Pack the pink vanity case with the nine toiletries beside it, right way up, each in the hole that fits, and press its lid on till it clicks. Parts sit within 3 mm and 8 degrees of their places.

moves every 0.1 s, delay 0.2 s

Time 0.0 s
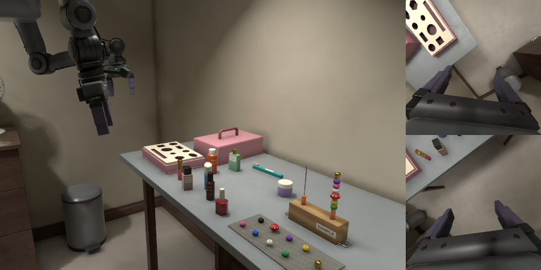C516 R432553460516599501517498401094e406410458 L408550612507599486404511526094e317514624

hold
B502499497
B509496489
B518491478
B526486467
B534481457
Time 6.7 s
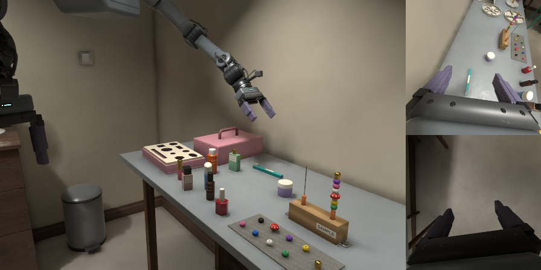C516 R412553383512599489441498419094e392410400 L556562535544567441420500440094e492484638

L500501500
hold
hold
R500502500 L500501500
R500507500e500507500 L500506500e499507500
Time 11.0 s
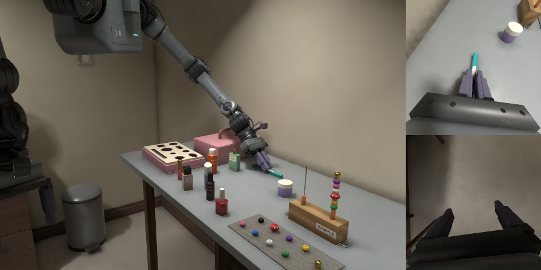C516 R412585383512599489441498419094e392442400 L561608528545567441420500440012e494523625

L477462505500501500500
L466466508
L458473510500501500500
L455480511500502500500
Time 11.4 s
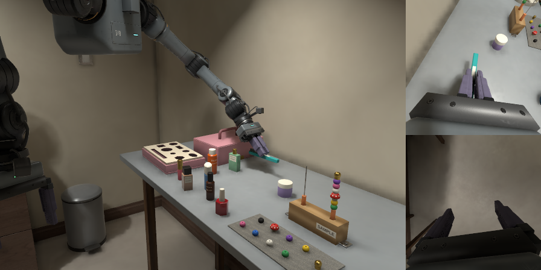C516 R412585383512599489441499419094e392442400 L553592530544567441420500440012e492517638

L453486511
L452489511500502500500
L450492512500503500500
L450495512
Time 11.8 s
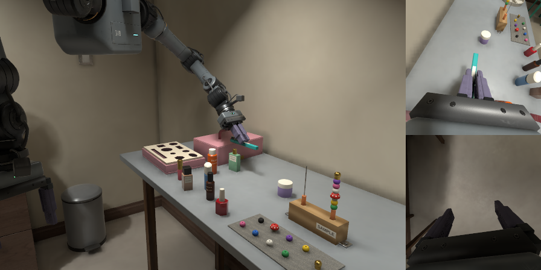C516 R412585383512599489441499419094e392442400 L533583535543568440419501442012e485513651

L451496512499502500500
L450496512499502500500
L451496512500502500500
L451496512500502500500
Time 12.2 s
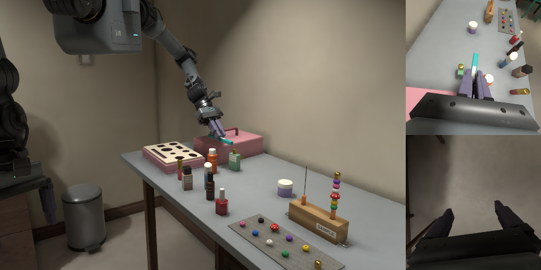C516 R412585383512599489441498419094e392442400 L511581541541567438416500445012e476510660

L451496512500502500500
L450497512500502500500
L450499512500502500500
L450501512500502500500
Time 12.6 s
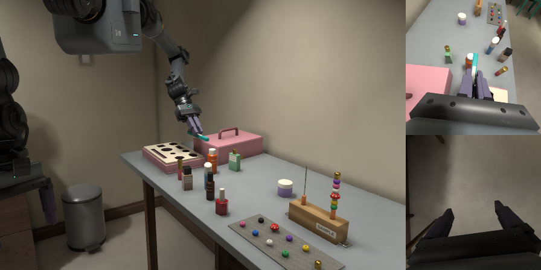C516 R412585383512599489441498419094e392442400 L490579547539568437415500447012e467509666

L451505512500502500500
L452510511
L458518510500501500500
L466524508e487510496
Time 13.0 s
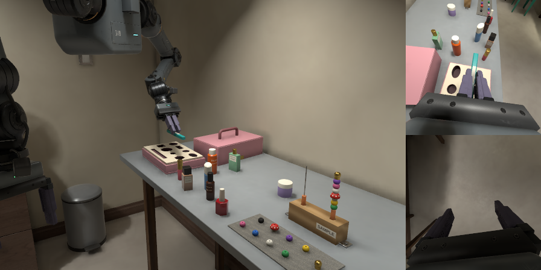C516 R412586383512599489441498419094e392442400 L468580553537568436413500450012e456511669

L479527505
L489527502
L495521501
L499513501
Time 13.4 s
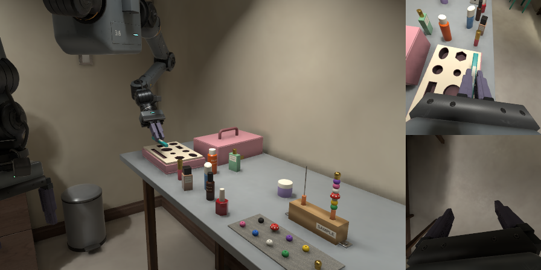C516 R412585383512599489441498419094e392442400 L455591556537568436413500450012e451515666

L501506500
hold
L500500500
hold
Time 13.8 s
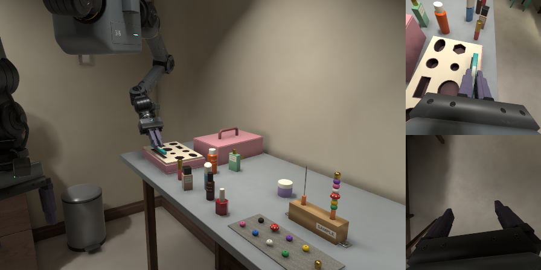C516 R412586383512599489441498419094e392442400 L455596556537568436413500451012e451517665

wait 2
L500503501
L500506501499501500500
L500507501
L500506500
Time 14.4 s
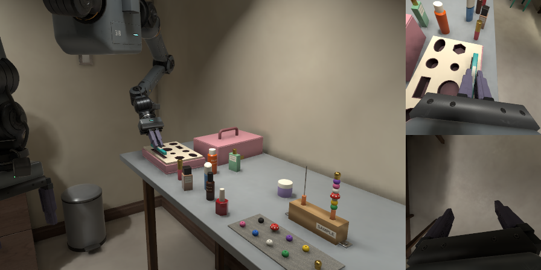C516 R412585383512599489441498419094e392442400 L455596557536568436413500451012e451517665

L500506500
L500507500
L500505500
L500503500
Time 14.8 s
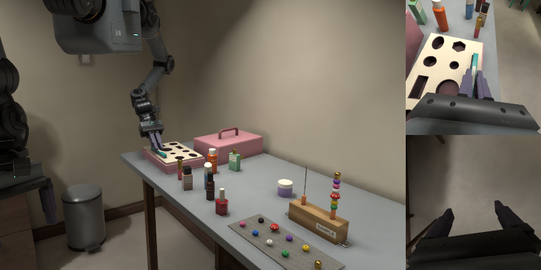C516 R412585383512599489441498419094e392442400 L455599557536567435413500451012e451518665

hold
hold
L500502500501500500517
hold
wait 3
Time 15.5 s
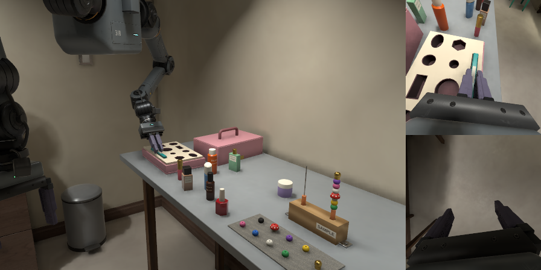C516 R412586383512599489441498419094e392442400 L455600557536567435413500451012e451518664

L499502500
L499499501
L499494501
L500485500
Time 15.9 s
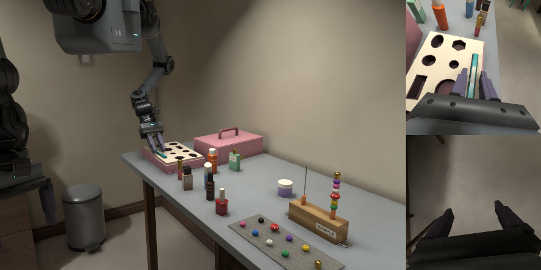C516 R412586383512599489441498419094e392442400 L455600557536567435413500451029e451518665

L500477500
L500472500
L500468500e505489507
L500470499e519493501
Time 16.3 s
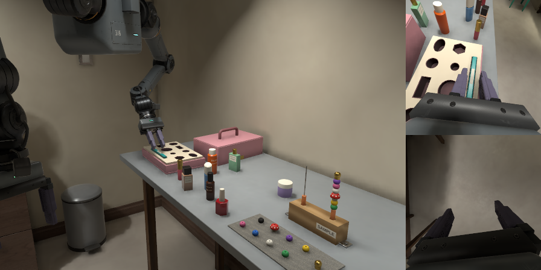C516 R412585383512599489441498419094e392442400 L454593557536568436413500451029e451514667

L501477498499500500500e534499492
L501483499e543503483
L501491501e532502486
Le513501493
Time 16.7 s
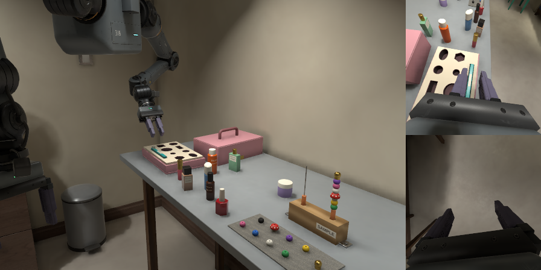C516 R412586383512599489441498419094e392442400 L454581557536567435413500451029e464513664

L498501501501500500500
L499500500
hold
hold
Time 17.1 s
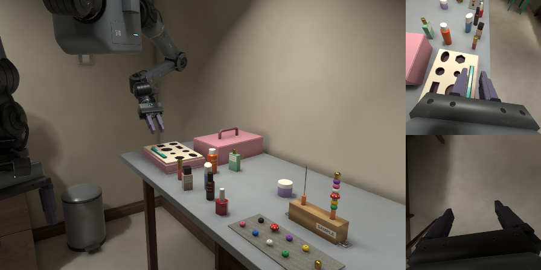C516 R412586383512599489441498419094e392442400 L454580557536568436413500451029e467513663

B498501505
B493502515
B487503528
B482505540
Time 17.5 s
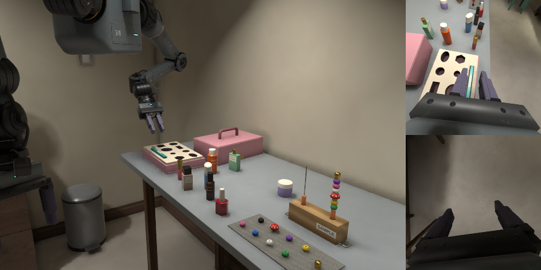C516 R413585383512599489442498419094e394442400 L454579558537568436413500450029e464513664

B478506550
B474507559
B471507566
B468507572
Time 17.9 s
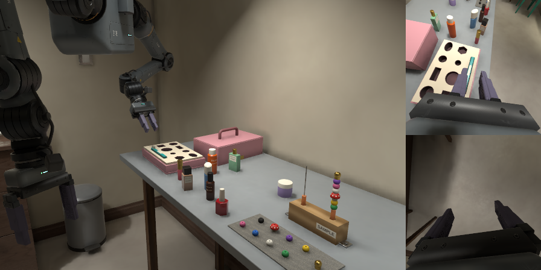C516 R426586389513599491453498412094e407442403 L444579567545568441420500439029e437513675

B467508575
B467508576
B467508574
B468507571
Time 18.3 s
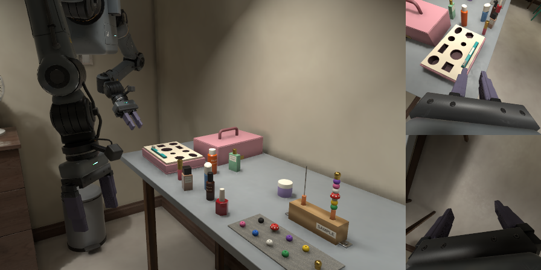C516 R447586402515599494474498404094e425442411 L424579579557568453436500423029e393513683

B471507566
B475506559
B479506549
B483505539
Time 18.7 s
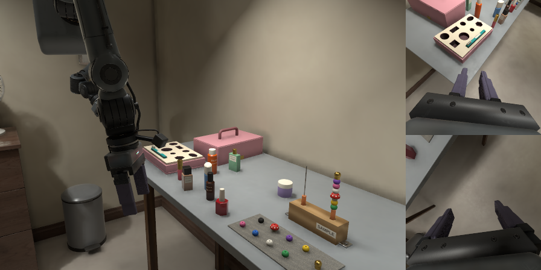C516 R463586418516599498495498400094e439442422 L403579587565568466453500411029e353513682

B488503527
B493502515
hold
hold
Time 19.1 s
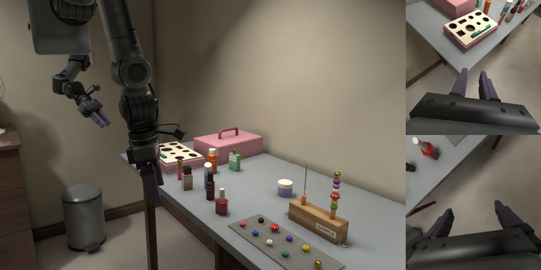C516 R470586428516599499506498400094e445442428 L392579589569568473463500407029e335513679

hold
hold
hold
hold
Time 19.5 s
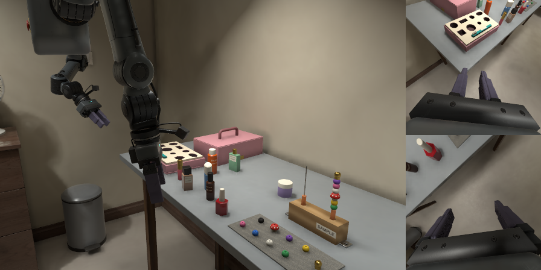C516 R470585428516599499506498400094e445442428 L393579589569568473463500407029e335513679

R508500506500499497500
R515501512501499494500
R520501516502498490500
R522501517502497486463
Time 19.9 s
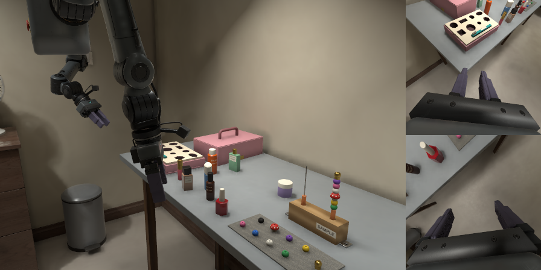C516 R473586430520598500507499400094e444443428 L393579589569568473463500407029e335513679

R523500518502497484500
R524500519502497483500
R524500519502497483500
R524499519503497482500
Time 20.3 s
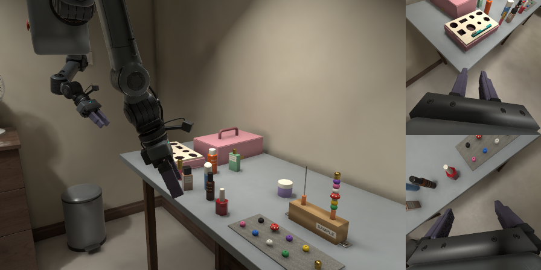C516 R484586438542591504511499401094e444448426 L393579589569568473464500407029e335513679

R523498519503496483500
R523498519503496483500
R521499517503497485500
R518499515503498487500
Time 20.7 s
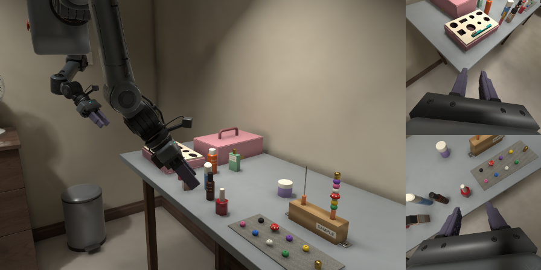C516 R494585446563577510516499401057e443458424 L393579589569568473464500407029e335513679

R516499513502499491500
R512500511501499495500
R507500506
hold
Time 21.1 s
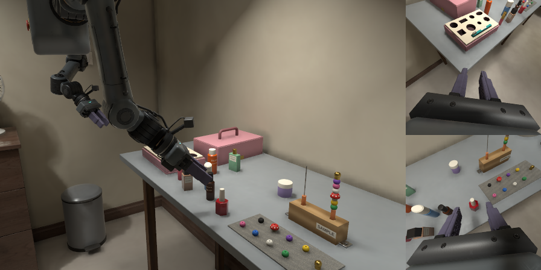C516 R501585452573567514519500402057e443466424 L393579589569568473464500407029e335513679

hold
hold
hold
R505509501
R510519501
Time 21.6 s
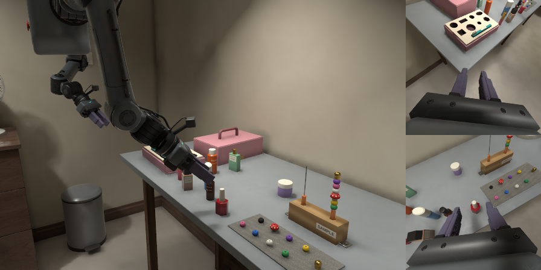C516 R502585452573567514519500402057e443466424 L393579589569568473464500407029e335513679

R515528503501499499500
R518533504
R516532504
R514527503
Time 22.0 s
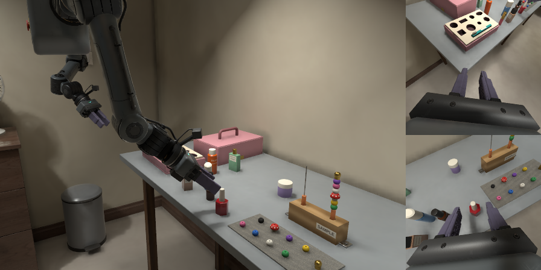C516 R508596453574566515520500402057e442479425 L393579589569568473464500407029e335513679

R510519502
R506512501500500500460
R503506500500500500460
R501502500500500500460
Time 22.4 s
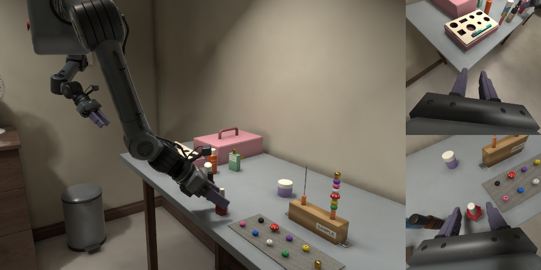C516 R513605454574566515520500402057e442488427 L393579589569568473464500407029e335513679

hold
R500500500499500500460
R500500500500500500467
hold
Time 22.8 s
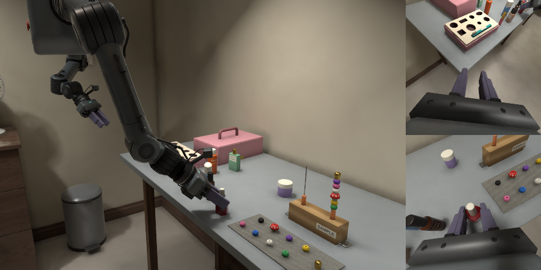C516 R513606454574566515520500402032e442489427 L393579589569568473464500407029e335513679

hold
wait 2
R500490500
R500477501
R499465504
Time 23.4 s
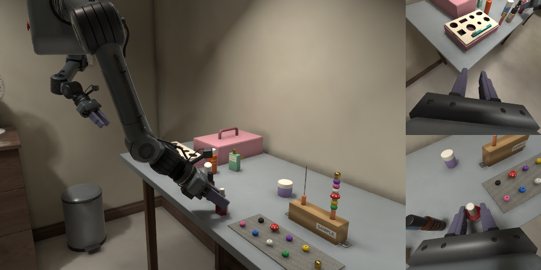C516 R513606454574566515520501402032e442487427 L393579589569568473464500407029e335513679

R496457511500499500500
R492456522500497500500
R488461532500494500500
R484469541500490500500
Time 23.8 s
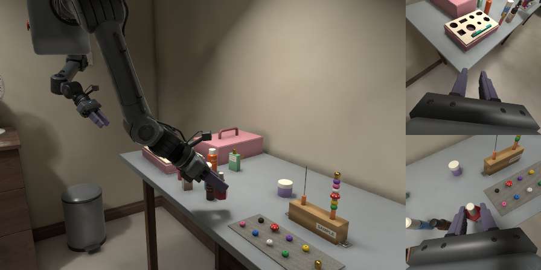C516 R512592457574566515520500402032e443475425 L393579589569568473463500407029e335513679

R482478546500486500500
R480486550500485500500
R479491552501484500500
R479495553501484500500
